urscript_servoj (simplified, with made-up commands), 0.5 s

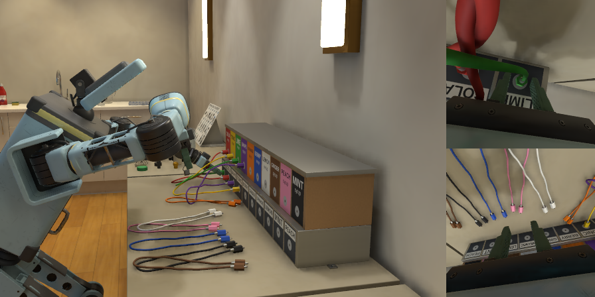R joints 139 30 -81 112 -86 98 -98, 480 -95 231, 27 1 -96, -1 100 1, 38. L joints 122 67 -107 82 55 -20 45, 696 499 50, 82 0 -57, 0 100 -1, 38. Torso joints 307. Base. Camera 309 -1543 557, 19 96 -19, 98 -20 -1
right: servoj([2.4328, 0.5265, -1.4174, 1.9599, -1.5023, 1.7060, -1.7115])
right: rq_move(166)
left: servoj([2.1239, 1.1685, -1.8761, 1.4360, 0.9516, -0.3546, 0.7778])
left: rq_move(168)
set_torso([0.307])
set_base([0.000, 0.000, 0.0000])

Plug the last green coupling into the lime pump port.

right: servoj([2.3419, 0.7176, -1.4485, 2.0251, -1.6519, 1.6214, -1.8814])
left: servoj([2.1830, 1.3892, -1.8569, 1.6264, 1.0456, -0.4019, 0.6174])
left: rq_move(167)
set_base([0.000, 0.000, 0.0001])
